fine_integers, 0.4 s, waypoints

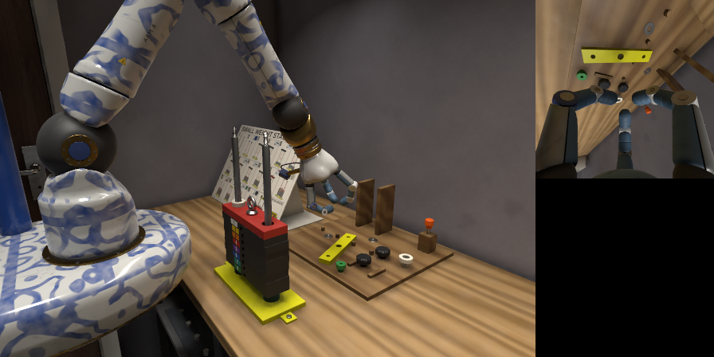R 565 -63 138, 42 -16 -89, 91 0 42, 23, tips 0 -20 133, 17 10 133, -17 10 133. Base. Camera 21 -615 431, 52 81 -28, 84 -54 -3
56451,-6254,13797,19477,18823,2686,2337,0,-1985,13288,1688,999,13269,-1682,1004,13271,0,0,0

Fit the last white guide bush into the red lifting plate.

59718,-16716,9977,16918,23419,-635,2393,0,-2043,13315,1707,1019,13284,-1701,1025,13286,1,0,0
